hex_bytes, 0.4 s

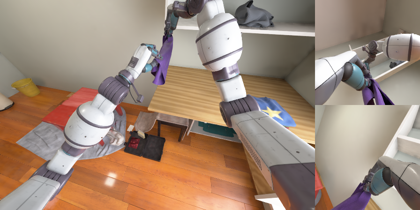R 59 142 707, -25 88 40, -26 -46 85, 0, tips 20 46 154, 31 61 154, 7 61 153. L 2 200 494, 57 28 78, -19 96 -21, 0, tips 19 -46 154, 30 -62 155, 6 -61 154. Base. Head 0 46. Camera 1353, 0 72 69, 100 0 0

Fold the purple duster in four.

7C17FB99186D823802FFF80080080080080080080080080079580C82568680078AFFF800800800800800800800800800800800800800800
